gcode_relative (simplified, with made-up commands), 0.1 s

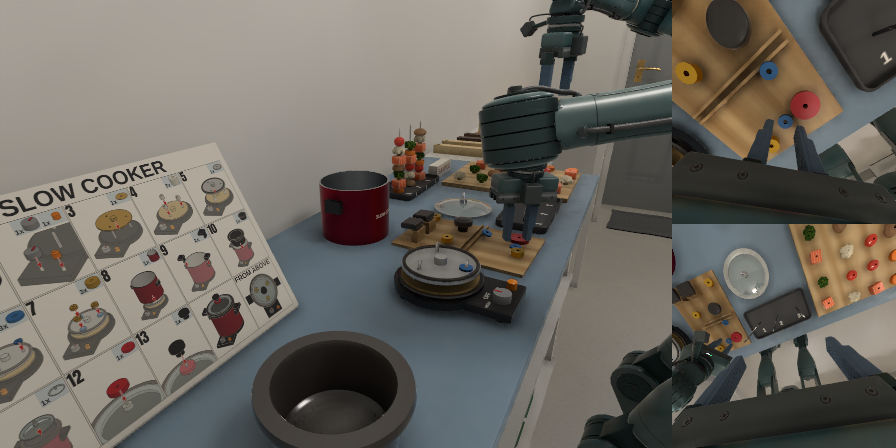R 415 -73 286, 0 0 -100, 0 -100 0, 110. L 369 157 40, 0 2 -100, -70 -71 -1, 29. Base. Camera 74 949 399, 66 -64 -38, -71 -70 -4

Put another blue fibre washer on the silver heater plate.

T2 G91 G1 X0.2 Y-0.3 Z-1.1
